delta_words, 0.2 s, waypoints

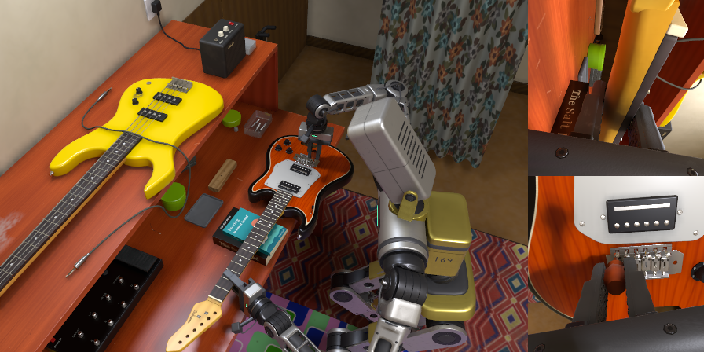R 139 1262 1274, -3 100 -5, -95 -1 30, 17. L -139 1283 800, -68 1 73, 3 -100 5, 22. Base. Camera 1368, -2 73 68, 100 3 0

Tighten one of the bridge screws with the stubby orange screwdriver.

R tipaway 1 ccw 30 tipleft 1 close 17 L down 4 near 1 tipaway 0 close 22 B500500500
